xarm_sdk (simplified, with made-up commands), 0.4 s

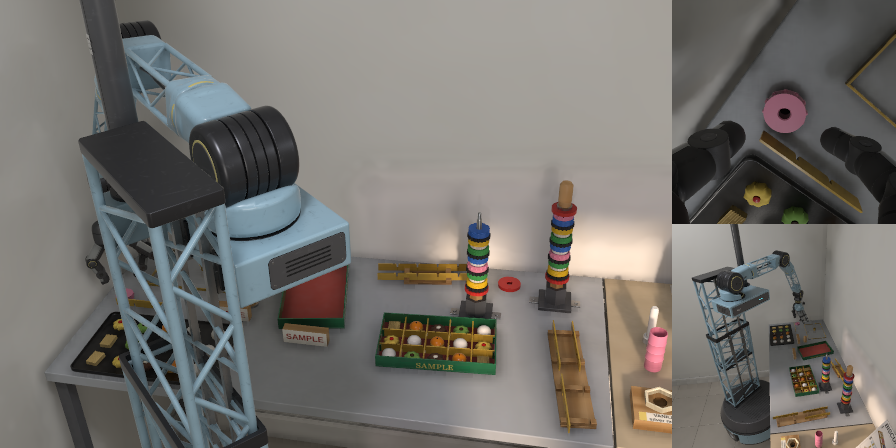R 12 766 839, -7 2 -100, 98 -19 -7, 61, tips 0 -44 176, 30 121 160, 0 40 178, -30 124 157. Base. Camera -409 -1048 2009, 44 74 -51, 84 -54 -6
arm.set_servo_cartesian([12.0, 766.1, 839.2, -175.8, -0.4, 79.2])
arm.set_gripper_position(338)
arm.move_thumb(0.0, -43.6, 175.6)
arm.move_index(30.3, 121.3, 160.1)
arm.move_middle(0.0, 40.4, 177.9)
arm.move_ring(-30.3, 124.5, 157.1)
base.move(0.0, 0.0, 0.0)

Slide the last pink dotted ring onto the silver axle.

arm.set_servo_cartesian([9.1, 764.1, 795.5, -177.1, -0.3, 78.3])
arm.set_gripper_position(323)
arm.move_thumb(0.0, -41.6, 175.6)
arm.move_index(30.3, 125.9, 156.4)
arm.move_middle(0.0, 39.5, 177.6)
arm.move_ring(-30.3, 125.4, 156.3)
